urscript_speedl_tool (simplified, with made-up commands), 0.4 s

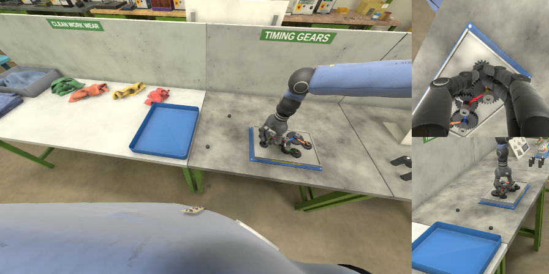R 341 638 436, -1 100 -3, -43 2 90, 7, tips 0 -14 175, 15 15 177, -15 15 177. Base. Camera 716, 0 81 58, 100 0 0

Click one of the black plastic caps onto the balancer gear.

speedl(in_tool([0.001, 0.000, 0.025, 0.00, 0.00, 0.00]), a=5)
rq_move(255)
set_thumb([0.000, 0.003, 0.000])
set_index([0.000, -0.002, 0.000])
set_middle([0.000, -0.003, -0.002])
set_base([0.000, 0.000, 0.000])
